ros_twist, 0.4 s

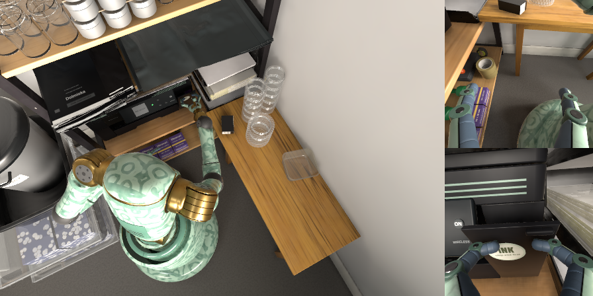R 565 72 152, 70 71 -13, 71 -70 0, 31, tips 0 -24 85, 0 17 85. L 273 88 82, 58 -58 -58, -71 -71 0, 83, tips 0 50 96, 0 -49 97. Camera 16 -274 1131, 34 12 -93, 32 -95 0

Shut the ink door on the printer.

right_twist: {linear: {x: 0.052, y: 0.051, z: 0.017}, angular: {x: 0.01, y: -0.03, z: 0.00}}
right_gripper: {position: 0.023}
right_thumb: {thumb_x: 0.000, thumb_y: 0.000, thumb_z: 0.000}
right_index: {index_x: 0.000, index_y: -0.014, index_z: 0.000}
left_twist: {linear: {x: 0.000, y: 0.000, z: 0.000}, angular: {x: 0.00, y: 0.00, z: 0.00}}
left_gripper: {position: 0.083}
left_thumb: {thumb_x: 0.000, thumb_y: 0.000, thumb_z: 0.000}
left_index: {index_x: 0.000, index_y: 0.000, index_z: 0.000}
